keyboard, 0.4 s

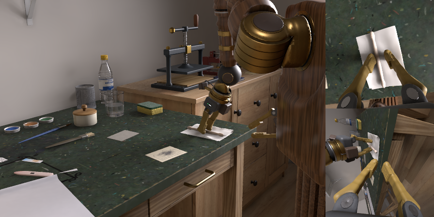R 273 372 1077, -73 43 53, 24 89 -39, 12. L 133 397 1192, -33 91 27, 63 0 77, 23. Camera 1176, -1 26 96, 100 3 0

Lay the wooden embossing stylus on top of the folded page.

L> d1 r47 s7
